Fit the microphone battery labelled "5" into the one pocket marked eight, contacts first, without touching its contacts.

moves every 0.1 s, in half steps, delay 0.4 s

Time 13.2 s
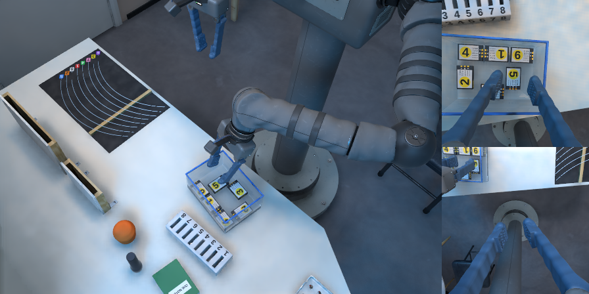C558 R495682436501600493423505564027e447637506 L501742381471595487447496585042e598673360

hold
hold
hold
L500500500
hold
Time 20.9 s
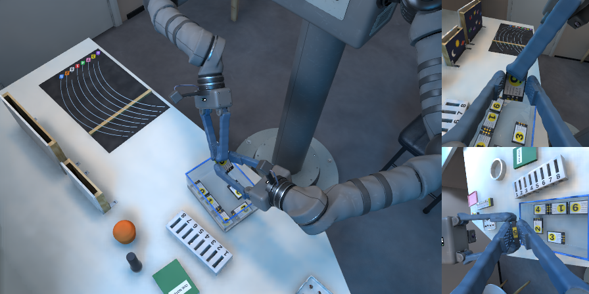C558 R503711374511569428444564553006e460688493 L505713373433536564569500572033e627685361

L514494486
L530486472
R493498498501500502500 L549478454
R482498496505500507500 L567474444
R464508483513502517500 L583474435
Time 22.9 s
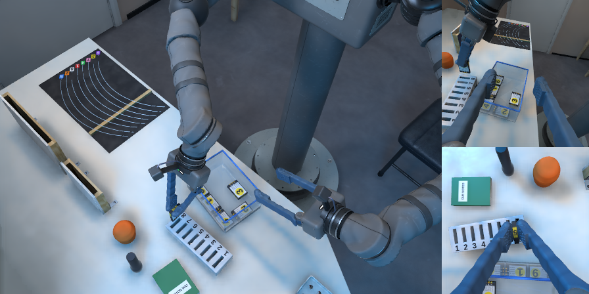C558 R473737350472591468428502569006e484664454 L530706355433536565569500572061e643677360

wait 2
R501502502500498500500
R503506501
R501508502498498501500
R502510499498498501500
R500510500
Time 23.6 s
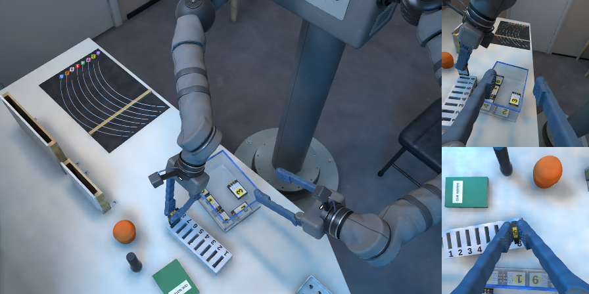C558 R472740350471591469428500569006e488666452 L530706355433536564569500572061e643677360

R500512500
R500514500
R500514500
R500516500
R500516500
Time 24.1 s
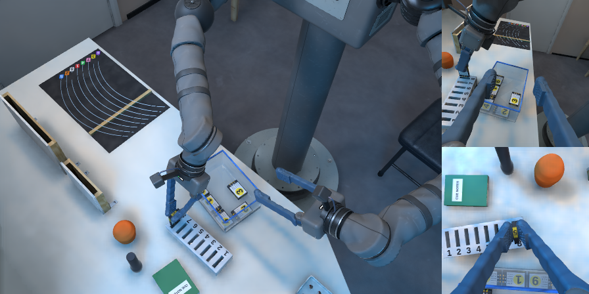C558 R473742350471590468427500568006e487667452 L530706355433536564569500572061e643677360

R500516500
R502514499
R502514499
R502514499
R501514502
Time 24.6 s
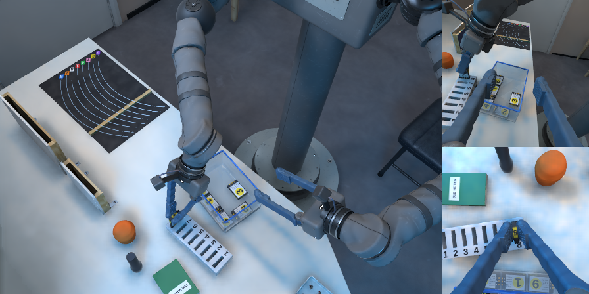C558 R473745350471590468427500568006e488668452 L530706355433536564569500572061e643677360

R501514502500498500500
R501516502
R500516500
R500512500
hold
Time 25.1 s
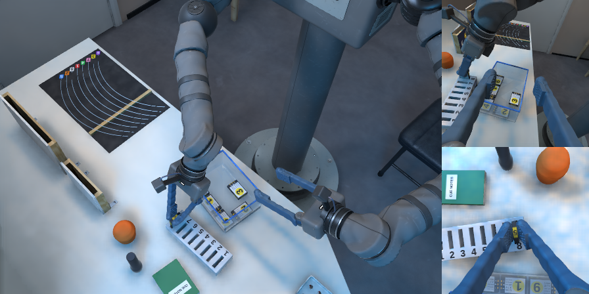C558 R473747350471590468426500568006e489670452 L530706355433536564569500572061e643677360

hold
R500502500
hold
hold
R500502500500500500516
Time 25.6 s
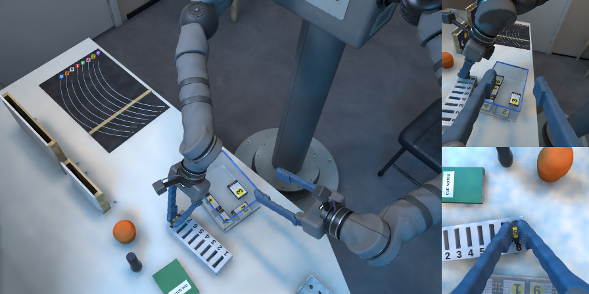C558 R473750350471590468426500567006e490671452 L530706355433536564569500572061e643677360

hold
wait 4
R500498500500500500508
R501486502
R503470503
R505448507
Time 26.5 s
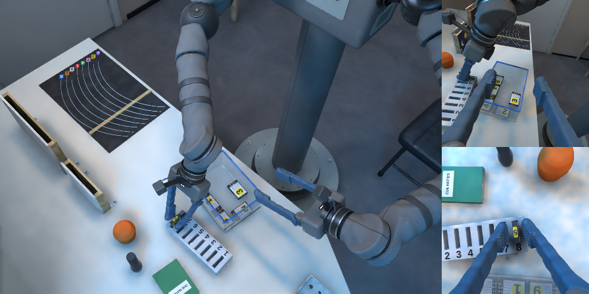C558 R473750350471590468426500567022e490672452 L530706355433536564569500572061e643677360

R510428509
R512406515
R515394518
R515394518
R514406514e476446511
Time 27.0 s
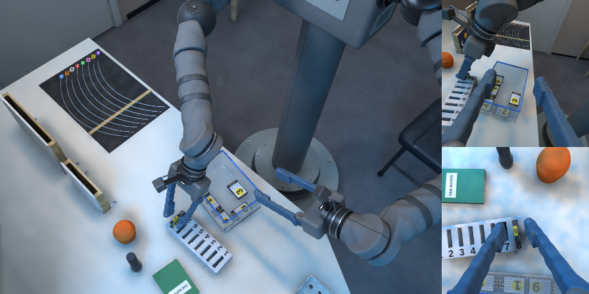C558 R473747350471590468426500567030e488669453 L530706355433536565569500572061e643677360

R508436510
R506466504
hold
hold
hold
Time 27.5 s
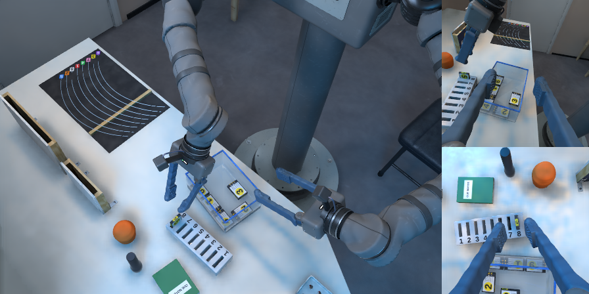C558 R476727353471590467426500567030e479657456 L530706355433536565569500572061e643677360

hold
hold
hold
hold
hold
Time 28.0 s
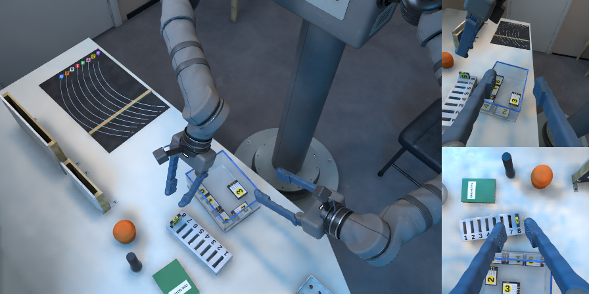C558 R477723354471590468426500567030e479655456 L530706355433536565569500572061e643677360

hold
hold
hold
hold
hold
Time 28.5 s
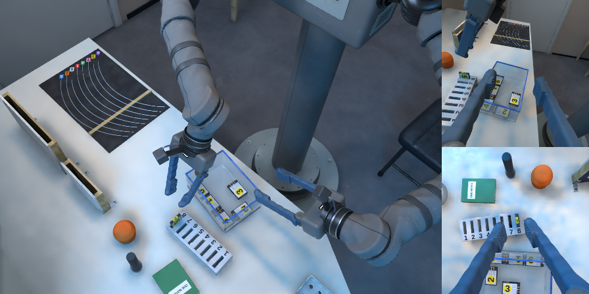C558 R477723354471590468426500567030e479655456 L530706355433536564569500572061e643677360

done
